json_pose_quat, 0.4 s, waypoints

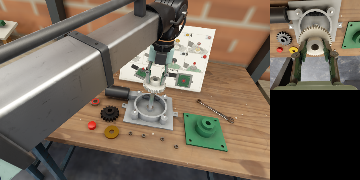R 774 31 174, 0 0 -100, 52 -86 0, 38. Base. Camera 384 -172 512, 59 44 -68, 64 -76 6
{"arm": {"position": [0.774, 0.031, 0.174], "rotation": [0.002, -0.963, -0.268, 0.001], "gripper": 0.038}, "base": [0.000, 0.000, 0.000]}

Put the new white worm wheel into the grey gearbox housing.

{"arm": {"position": [0.774, 0.031, 0.120], "gripper": 0.029}}
